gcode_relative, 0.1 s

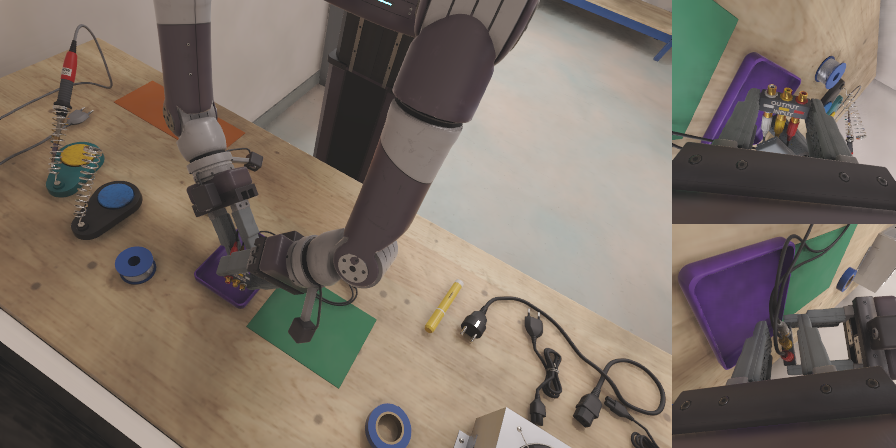R 494 77 56, 36 73 -59, -30 69 66, 30. L 532 101 59, 18 -70 -70, 39 -60 70, 50. Camera 749 288 588, -58 -17 -79, -50 85 18

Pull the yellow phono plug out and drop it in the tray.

T1 G91 G1 X0.0 Y0.0 Z0.0 A-0.1 B-0.4 C0.1 S0.0
T2 G91 G1 X0.0 Y0.0 Z0.0 A0.0 B0.0 C0.0 S40.0
